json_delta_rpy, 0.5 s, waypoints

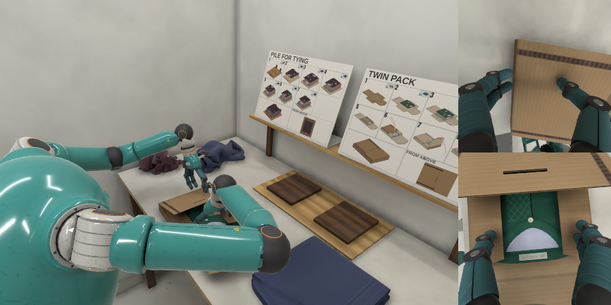R 467 -87 54, 15 45 -88, 97 -25 4, 126, tips 0 -73 146, 12 73 146, -12 73 147. L 556 84 65, 1 -28 -96, -11 -96 27, 71, tips 0 45 144, 12 -43 145, -12 -44 145. Base. Camera -79 -715 757, 63 62 -47, 70 -72 -1

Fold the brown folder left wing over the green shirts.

{"right": {"position": {"x": -0.2, "y": -0.9, "z": -2.4}, "rotation": {"roll": -0.2, "pitch": 0.1, "yaw": 0.0}, "thumb": {"thumb_x": 0.0, "thumb_y": 0.3, "thumb_z": -0.2}, "index": {"index_x": 0.0, "index_y": -0.1, "index_z": 0.1}, "middle": {"middle_x": 0.0, "middle_y": -1.5, "middle_z": 0.5}}, "left": {"position": {"x": -3.4, "y": 2.1, "z": -25.1}, "rotation": {"roll": 3.3, "pitch": 1.5, "yaw": -6.4}, "thumb": {"thumb_x": 0.0, "thumb_y": -0.6, "thumb_z": 0.9}, "index": {"index_x": 0.0, "index_y": -0.1, "index_z": -0.2}, "middle": {"middle_x": 0.0, "middle_y": 0.1, "middle_z": 0.0}}}
